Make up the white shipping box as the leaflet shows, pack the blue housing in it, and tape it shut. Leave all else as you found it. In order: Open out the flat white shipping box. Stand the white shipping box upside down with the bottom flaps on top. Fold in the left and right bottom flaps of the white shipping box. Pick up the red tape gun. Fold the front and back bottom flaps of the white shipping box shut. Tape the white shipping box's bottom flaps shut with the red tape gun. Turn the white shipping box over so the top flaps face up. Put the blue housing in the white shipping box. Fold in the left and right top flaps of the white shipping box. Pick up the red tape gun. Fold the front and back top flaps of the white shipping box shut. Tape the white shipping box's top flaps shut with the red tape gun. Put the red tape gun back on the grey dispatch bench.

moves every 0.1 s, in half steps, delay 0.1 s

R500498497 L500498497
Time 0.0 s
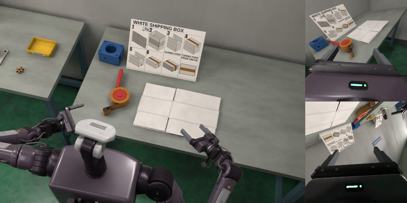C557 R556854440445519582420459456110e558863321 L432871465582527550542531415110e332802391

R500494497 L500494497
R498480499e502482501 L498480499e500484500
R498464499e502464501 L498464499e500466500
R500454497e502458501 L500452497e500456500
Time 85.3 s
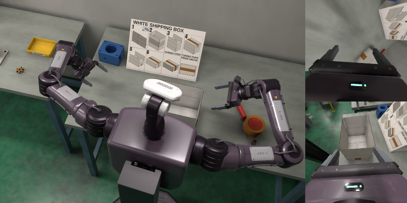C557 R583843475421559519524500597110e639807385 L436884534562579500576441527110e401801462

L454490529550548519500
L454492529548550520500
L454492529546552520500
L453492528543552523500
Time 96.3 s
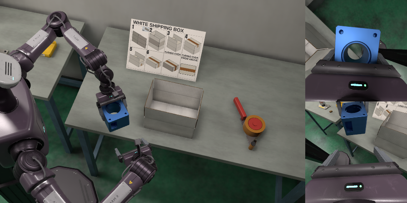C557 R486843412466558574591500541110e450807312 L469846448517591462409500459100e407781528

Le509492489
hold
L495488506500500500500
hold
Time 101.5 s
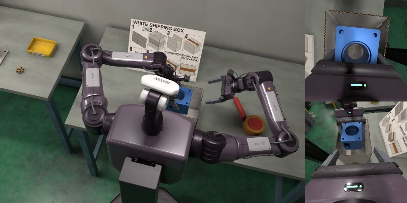C557 R575843483420559515518500598110e637807397 L545868485540591490476500403100e444793488

L497572495
L497570495
L495570496
L494566498
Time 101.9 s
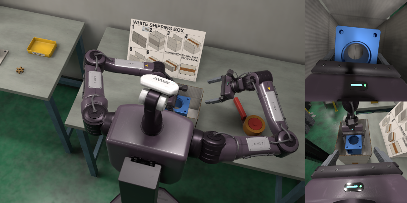C557 R576843483420558515519500598110e637807397 L545887485539591490476500403100e446803488

L493546496
L494524495
L495510496
L495510496
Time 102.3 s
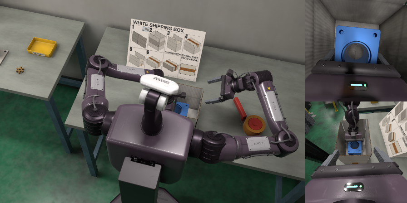C557 R575843483420559515518500598110e637807397 L545899485540591490476500403100e447808488

hold
L494492498
L494490498
hold
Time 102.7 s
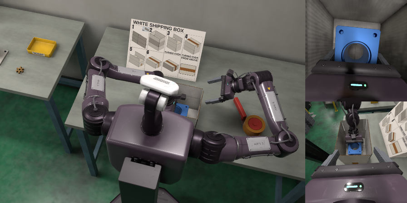C557 R576843483420558515518500598110e637807397 L545901484539591490476500403100e448809488

L497500497500502500514
hold
hold
hold
R497502495497502503500 L494494498500500500500
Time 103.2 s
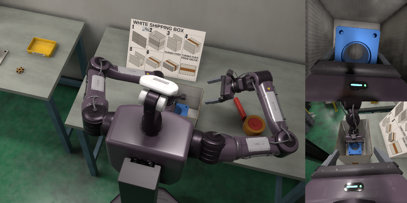C557 R575843483420559515518500598110e637807397 L545901484539591490475500403110e448809488

R495522472487508518500 L494454498e496472505
R493544447473516535500 L496410499e489448507
R493552434467516542500 L497392497
R495552432467514542500 L497390495
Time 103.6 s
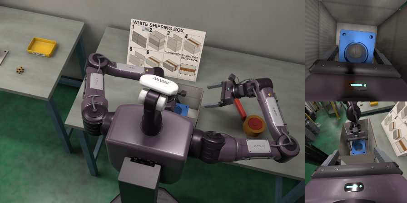C557 R575850476412546514525518595110e637808386 L545888485540591490475500403110e445800489

R494550439468512541500 L497390497
R494544448470508535500 L493392502
R497528466481504523500 L480398512
R496512483491502511500 L462406520
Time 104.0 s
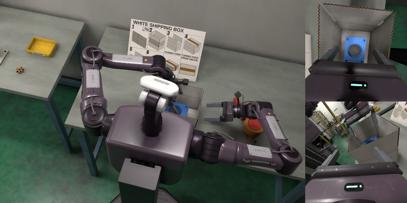C557 R575860463403522513522547585110e637809380 L544864485540591490475500403110e441788488

L437428531
L421454540498496499500
R496498499500500500500 L429476537488478492500
L447488528478460489500
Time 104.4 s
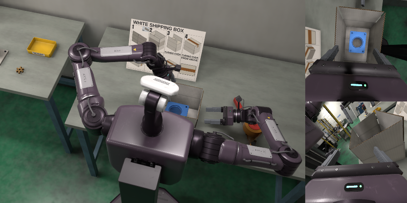C557 R574861462403520513521550584110e637809380 L530850492541591491479499402110e426785483

L462494520471450488500
R500498497 L473494516466446487500e444524476
L476496513463446485500
L474498512460446485500
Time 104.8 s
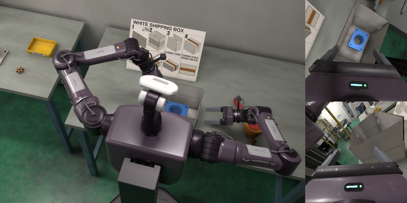C557 R575861462403519513521550584110e637809380 L522848497554583489517476404110e413791477

L473500514459448486500
L474502515458450485500
L476504513455454485500
L476506513454456487500
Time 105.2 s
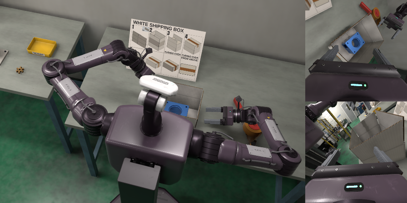C557 R574861462403520513521550584110e637809380 L517849500568572488546444431110e403798469

L476508513451456487500
L477512512449458486500
L478514510448462487500
L479514509448464487500
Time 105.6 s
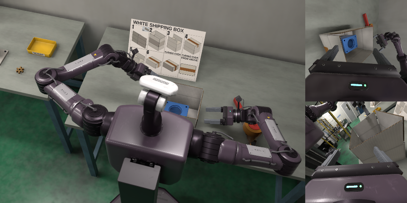C557 R574861462403520513521550584110e637809380 L512851503580559487555420475110e397803462

L481516510445464487500
L481518510442468488500
L481516510441470486500
L482518509441472486500
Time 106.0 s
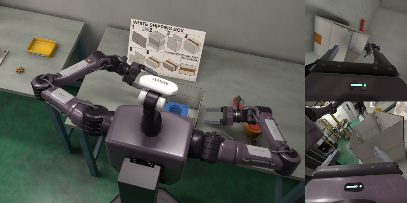C557 R574861462403520513521550584110e637809380 L508855506589544486546415526110e394807458

L482518509441476486500e498516490
L482518509439478488500e501516496
L482516509442482488500
L485514505449486488500
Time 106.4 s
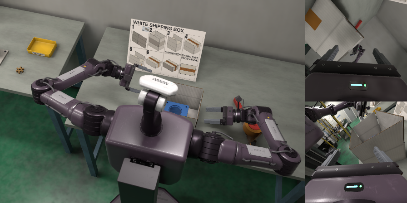C557 R574861462403520513521550584110e637809380 L504860509595528486529434569110e394811456

L489508504467490493500
L494504500483494496500
hold
hold
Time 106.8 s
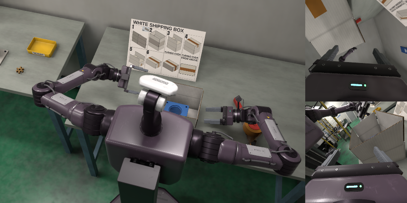C557 R574861462403520513521550584110e637809380 L502862510597520487521450584110e394813455

hold
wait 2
R497498497
R496498499 L498500499
hold
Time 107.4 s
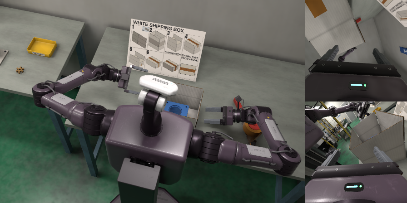C557 R574861462403520513521550584110e637809380 L502862510597520487521450584110e394813455

hold
hold
R482498503 L518498494
R465498507 L536496489
R461500509 L540496487
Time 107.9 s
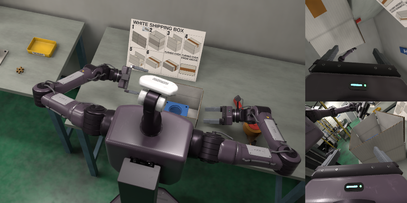C557 R571861463403520513521550584110e636811381 L505861509597520487521450584110e395815456

R467500508500502500500 L535498490
R476498503 L522498493
L510498495
R494498498 L504498495
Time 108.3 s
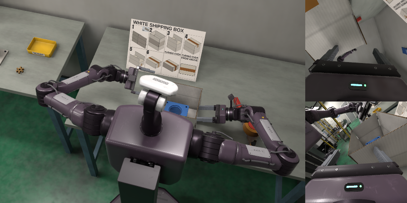C557 R566861465403520514522550584110e636812381 L511861508597520487521450584110e397816458

L503498497
hold
hold
R477510502 L519510493
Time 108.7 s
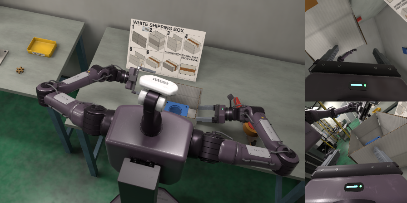C557 R565861465403520514522550584110e636812381 L511861508597520487522450584110e397816458

R461524506 L536524489
R459540508 L537540487
R468550507 L530552489499500502500
R479552503 L521556494
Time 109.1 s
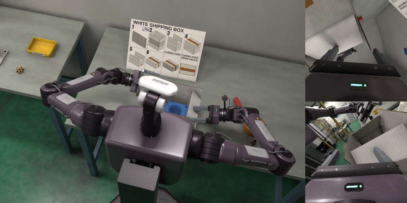C557 R558868467403519514521548585110e634819385 L519867505597519486522450584109e402821461

R490550499496500499492 L508554497500498503492
R498548499 L498550499
R503544497494500498483 L494544498503500503483
R506530500 L493532496
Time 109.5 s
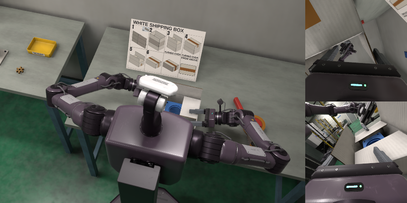C557 R556876468402518513520548585094e632824389 L521876505597518486521451585109e405825462

R503520500493502496489 L491524492503500503474
R503518503 L491520495
R503518505494500498491 L492520494503500503491
R505516510 L492520491
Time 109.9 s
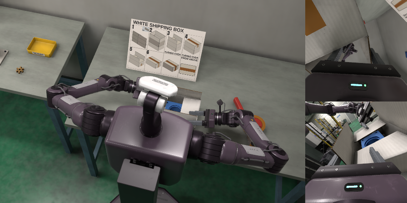C557 R556878469403519513521548585075e632825390 L521878504597518486521451584076e405826462

R505516507496502499491 L492520491502500504490
R507516511496502499500 L490522487
R505516510496500499490 L492520488500498503491
R505518512 L490522487
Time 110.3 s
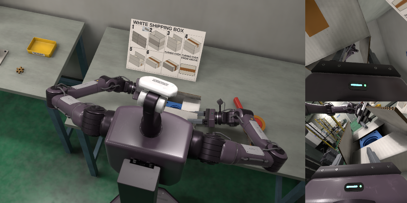C557 R557879470403519513521549585058e631826392 L520878502597519487521450584058e404826461

R505518512496502499491 L489522485500500503490
R507518514 L489524482
R507516514498502496490 L489522482497502503491
R507518516 L488522480
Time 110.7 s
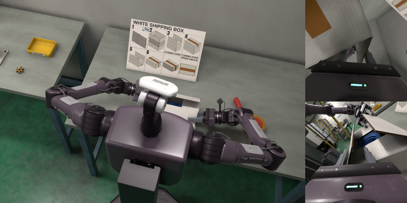C557 R557880471402519512520549585040e631827394 L520880501598518488520449583041e404826460

R507516516497504497491 L488520480496502505490
R509518518 L490522475496502505500
R507516516500504497491 L490522478497502503491
R507518519 L490524475
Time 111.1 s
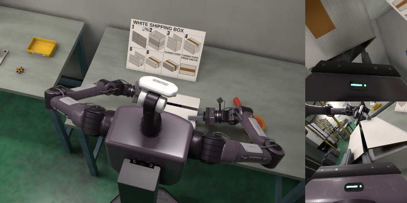C557 R557880472402517511518551584028e630828396 L519880500598517489518447583026e403827459

R509522521 L490526475
R509524523 L489528472
R509526526502508491509 L489530470492506509511
R510526525503510490500
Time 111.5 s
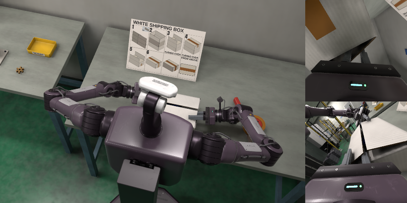C557 R557881473402515508515552584027e629828400 L519880500598517491516446582026e402827458

hold
hold
hold
hold
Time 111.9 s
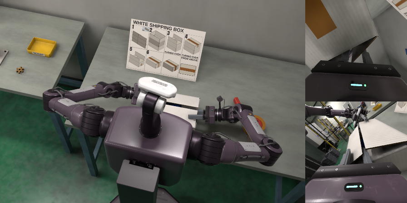C557 R557881475402517511518550585034e629828399 L518880498598518490518447583036e402826458

R509522511498506496516 L496528483492506506515
R508520506 L498524487
R508524499497504495518 L497528495494502508517
R506518492 L499524502495502506500e505496510
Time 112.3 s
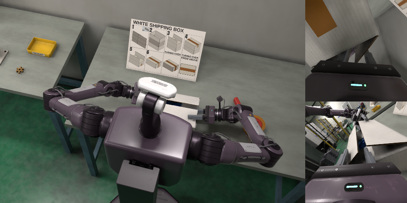C557 R557879474402518512519548585061e630828397 L519879499598518488520448583062e402826459

R509520492495504496519 L497526500495502506518
R508516488 L498522506
R508518491491504498518 L497524500497500503518
R508514488 L498520506
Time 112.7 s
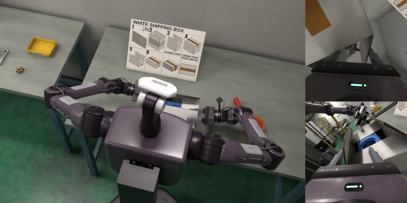C557 R556878471403518513520547586091e631827393 L520877502597519488520450584091e404825461

R508518491491504498510 L497522500499502504510
R509514487 L499520504
R509512487490502499505 L498516506502500501505
R511500483 L495504509
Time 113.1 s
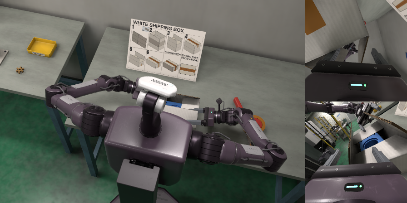C557 R556877470403519513521546587104e632826391 L520877503597519486522453585103e404825462

R517490483 L487492510
R541482477 L460482516
R565480474 L433480520
R576484473 L419484521
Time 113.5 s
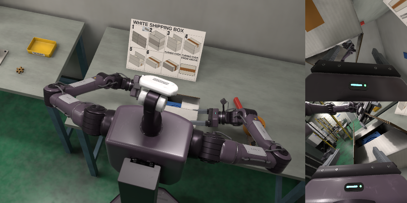C557 R564874466403520513521549585104e634820386 L513874506597520487521452585104e400821460

R573488476 L421486519
R550494485 L447494513
R524498494 L475498505
R508500497 L492500501
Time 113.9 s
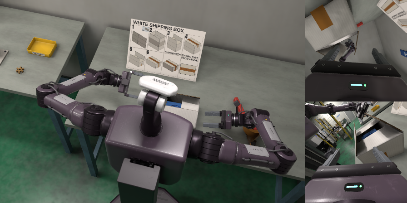C557 R576872463403520513522550584104e636815384 L501872509597520487522451584104e396817457

hold
hold
hold
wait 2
R498502499 L498502499
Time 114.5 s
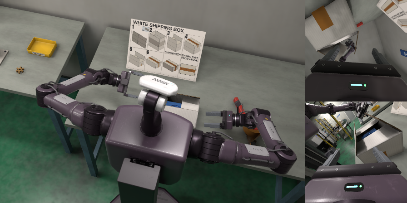C557 R576872463403520513522550584104e636815384 L501872510597520487522450584104e396817457

hold
L500502497
hold
hold
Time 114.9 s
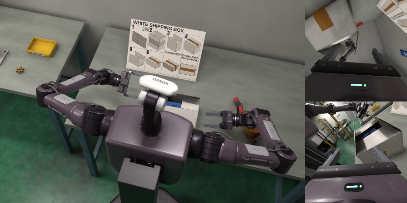C557 R576872463403520513522550584104e636815385 L501872510597520487522451584104e397817457

R541514517490512475486
R585530539481524452473
R603534546479528445500e506470505
R605534547480530443468
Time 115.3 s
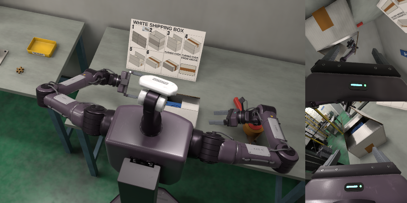C557 R591878470415548523548549573087e637810384 L501872510597520487522450584104e397817457

R604532544480532443500
R606530543481534445500
R607528544484536445500
R607528541487536444500
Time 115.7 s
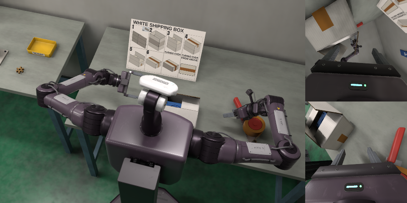C557 R615885481451581531581530551070e637809387 L501872510597520487522451584104e397817457

R603524540490536447500
R589520534492532454500
R558514521495522469500
R526506509497510485500
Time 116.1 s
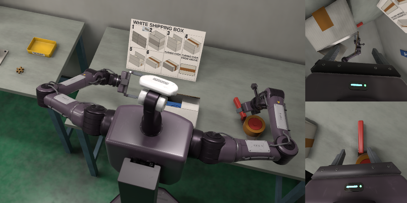C557 R634889489487593533596503529070e636810393 L501872510597520487522451584104e397817457

R509502502499504492500
hold
R497500497500500500500
hold
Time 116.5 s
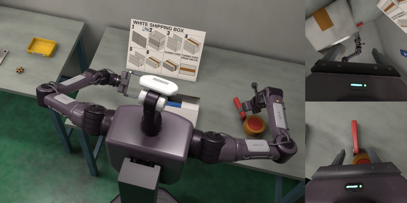C557 R636889489491594533596500527070e636811393 L501872510597520487522450584104e396817457

R497504500500500500494
R494536513
R491570523500500500485
R492574525
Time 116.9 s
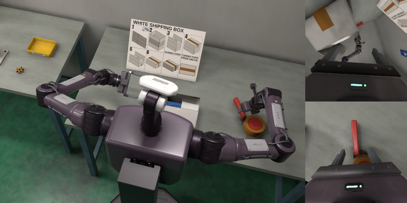C557 R635898492491594533596500527058e635815397 L501872510597520487522450584104e397817457

R495564522500500500488
R494550516
R494538510
R496520505
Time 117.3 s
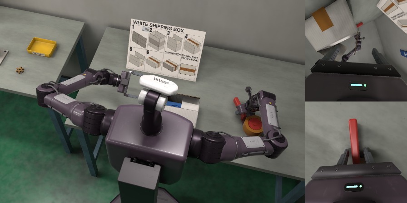C557 R634910497490594532596500527046e632821403 L501872510597520487522451584104e396817457

hold
hold
R500498497501500498460
R500498497501500498460
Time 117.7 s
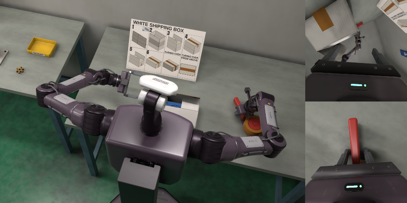C557 R634911497491594533596500527046e632821403 L501872510597520487522451584104e396817457

R498498499500500500460
R498498499500500500461
hold
hold
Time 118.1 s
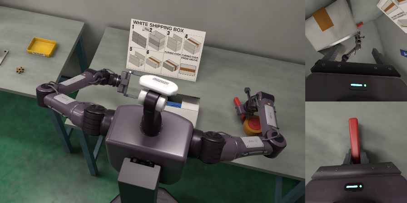C557 R634911497491594533596500527022e632821403 L501872510597520487522451584104e396817457

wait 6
R501496498
hold
hold
R498496499500500500500
hold
R497488497 L497494497503500500504
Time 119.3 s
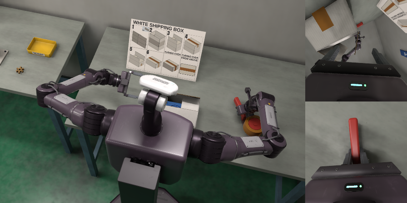C557 R634911497491594533596500527022e632821403 L501872510597520487522451584104e396817457

R497448500502500501500 L492468503514502502500
R496406502505498504500 L488442511530504502500
R488396511524494518500e518462463 L501450511546506502500
R479404522545488533500 L519474508559508505503
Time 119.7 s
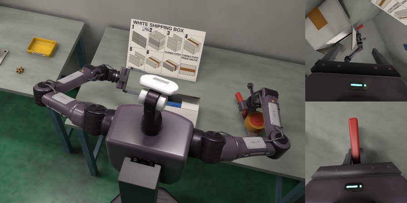C557 R633895499483589542596504529022e635815397 L500864512596524489525434571108e394812456

R478408532554490538500 L531486510566510506500
R479410537557494538500 L535490511566512506500
R476410540560498538500 L534494513564514508500
R476406540561504536500 L534494513565516510500
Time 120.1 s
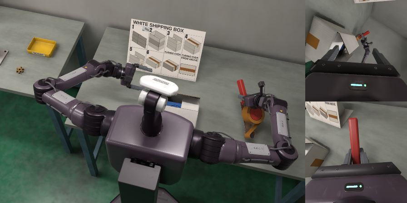C557 R628876507458554573590518539022e636813385 L508862515594534495534410528107e396810459

R476404540562512532500 L531496510563516512500
R479402537562518529500 L532496509562518511500e519488524
R482402537562524526500 L532496509562520511500e524484531
R485404537558530521500 L532496512562522513500e525488529
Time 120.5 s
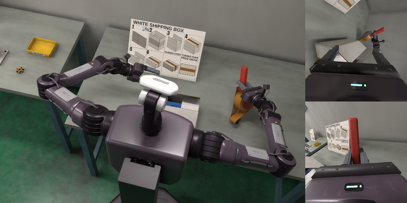C557 R623855516461505592591521537022e634820381 L516861518590544501543413477107e400808464

R490410533555536515500 L533496510561522515500
R494420526546536510500 L532496509559524514503
R495446515530526507500 L532494506558526515500
R496470505515514505500 L531496503558526518500
